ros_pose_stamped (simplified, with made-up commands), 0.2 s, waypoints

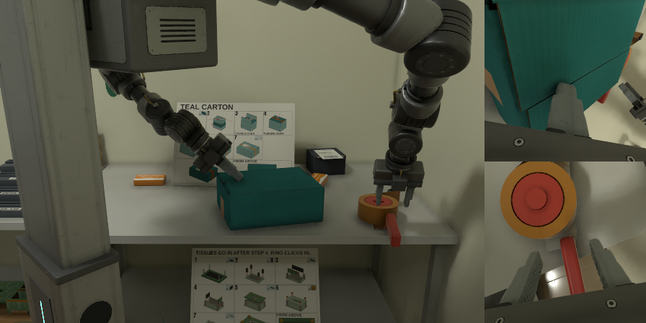R 605 -299 91, 34 23 -91, 56 -83 0, 58. L 401 64 120, 49 -54 -68, 46 -50 73, 0. Base. Camera -384 -771 517, 66 69 -30, 72 -69 -1
right_pose: {position: {x: 0.6051, y: -0.2995, z: 0.0907}, orientation: {x: -0.936, y: -0.285, z: -0.199, w: 0.060}}
right_gripper: {position: 0.0575}
left_pose: {position: {x: 0.4007, y: 0.0636, z: 0.1202}, orientation: {x: 0.854, y: 0.333, z: 0.145, w: 0.373}}
left_gripper: {position: 0.0000}
base: {forward: 0.0000, left: 0.0000, turn_left: 0.000}

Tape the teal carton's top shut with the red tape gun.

right_pose: {position: {x: 0.6073, y: -0.2982, z: 0.0715}, orientation: {x: -0.936, y: -0.285, z: -0.199, w: 0.060}}
left_pose: {position: {x: 0.4009, y: 0.0636, z: 0.1176}, orientation: {x: 0.855, y: 0.333, z: 0.144, w: 0.371}}
left_gripper: {position: 0.0004}
